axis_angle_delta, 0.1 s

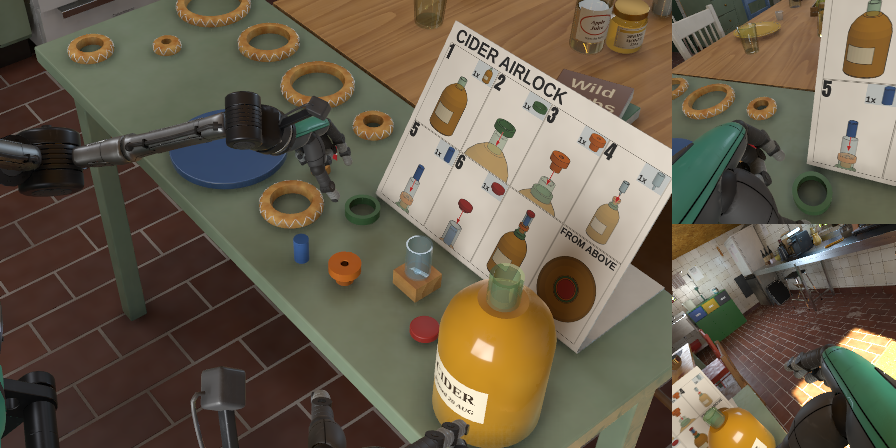R 481 -377 382, 51 74 -44, 82 -57 0, 96, tips 15 -12 123, 21 106 124, 4 106 125, -13 107 122, -28 104 102. L 633 264 82, 42 -24 -88, -51 -86 -1, 45, tips 15 -6 125, 15 -88 126, 6 -44 74, -10 -40 66, -21 -39 60. Camera 306 -824 1061, 20 69 -69, 96 -29 0

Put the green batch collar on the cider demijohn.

right position: 0.0 0.0 0.0
left position: 0.0 0.4 -0.1; rotation: 0.09 0.74 0.66 0.1; gripper: 5.1; thumb: 0.0 0.4 -0.1; index: 0.0 -0.4 -0.1; middle: 0.0 0.0 0.1; ring: 0.0 0.0 0.1; little: 0.0 0.0 0.0
